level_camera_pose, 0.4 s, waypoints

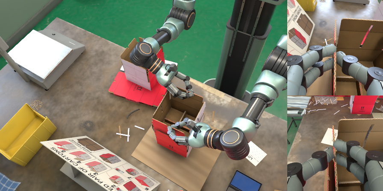R 73 869 519, 73 49 -48, -52 -5 -85, 0, tips 0 -8 144, 12 6 146, -12 5 146. L 5 870 376, -74 50 46, 51 -3 86, 0, tips 0 7 144, 12 -7 145, -12 -6 146. Base. Camera 1151, -10 85 51, 99 12 0
R518717380573549452448495415000t500500500i500500500m500500500 L501717344426550546551497586000t500500500i500500500m500500500 B500500500

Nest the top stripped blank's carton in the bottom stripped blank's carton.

R518717380573549452448495415003t500495500i500504500m500504500 L501717344427550546552497586003t500504500i500496500m500496500
